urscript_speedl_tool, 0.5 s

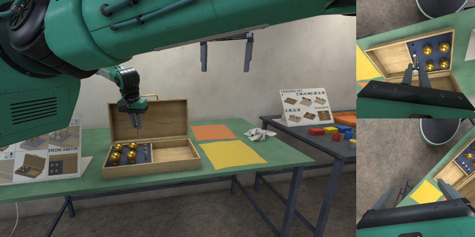R 131 17 527, 0 100 0, -87 0 50, 110. L -183 258 726, 4 98 21, -97 -1 24, 16. Base. Camera 494, -1 30 95, 100 2 0

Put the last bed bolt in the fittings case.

speedl(in_tool([0.000, 0.000, 0.000, 0.00, 0.00, 0.00]), a=5) # right
rq_move(0) # right
speedl(in_tool([0.014, -0.034, 0.192, 0.00, 0.00, 0.00]), a=5) # left
rq_move(232) # left
set_base([0.000, 0.000, 0.000])
